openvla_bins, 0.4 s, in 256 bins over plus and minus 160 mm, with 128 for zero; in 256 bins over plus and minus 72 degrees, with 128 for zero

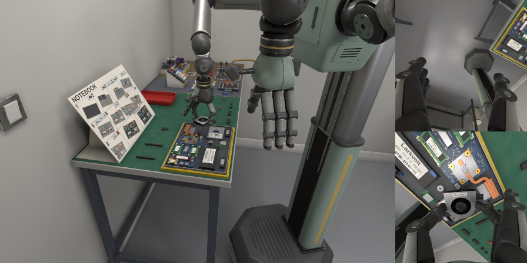R 23 -57 1081, -1 85 52, -74 -35 57, 53, tips 0 -36 145, 23 86 142, 0 34 147, -23 77 145. L 142 -20 535, 0 86 52, -17 -51 84, 126, tips 0 76 145, 23 -74 147, 0 -74 147, -23 -74 147. Base. Camera 620, 0 -85 -52

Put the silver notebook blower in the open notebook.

116 131 150 128 139 134 76 128 128 128 128 128 128 128 128 128 128 128 128 128 128 128 128 128 128 255 128 128 128 128 128 128 128 128 128 128 128 128 128 128 128
